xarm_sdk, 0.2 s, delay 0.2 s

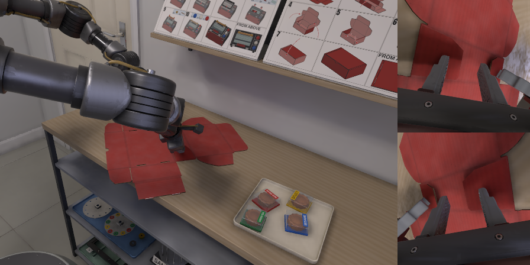R 643 -40 838, 44 47 -77, -14 -81 -57, 45. L 661 76 838, 41 -58 -71, -15 -81 57, 45. Base. Camera 269 -829 1417, 42 74 -52, 89 -46 7
right.set_servo_cartesian([642.9, -39.7, 838.2, -143.3, -16.8, -21.9])
right.set_gripper_position(347)
left.set_servo_cartesian([661.0, 76.3, 838.4, 141.0, -24.6, 8.3])
left.set_gripper_position(346)
base.move(0.0, 0.0, 0.0)

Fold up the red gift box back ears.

right.set_servo_cartesian([634.2, -68.0, 882.8, -148.5, -17.3, -20.4])
left.set_servo_cartesian([662.2, 105.5, 882.3, 146.8, -26.1, 5.8])
